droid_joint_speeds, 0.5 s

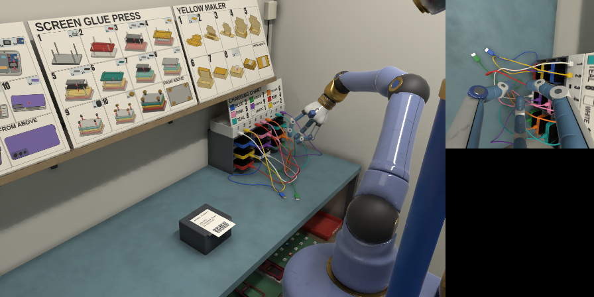R joints 86 44 50 78 4 67 -28, 468 -353 199, 45 36 -82, 87 -40 30, 25, tips 0 -20 146, 18 10 147, -17 11 147. Torso joints 460. Base. Camera -130 736 759, 59 -67 -45, -75 -66 0

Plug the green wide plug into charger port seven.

[-0.18, 0.07, 0.02, 0.07, -0.60, 0.32, -0.78, 0.83, 0.000, 0.000, 0.000, 0.000, 0.000, 0.000, 0.000, 0.000, 0.000, 0.001, 0.000, 0.000, 0.000]
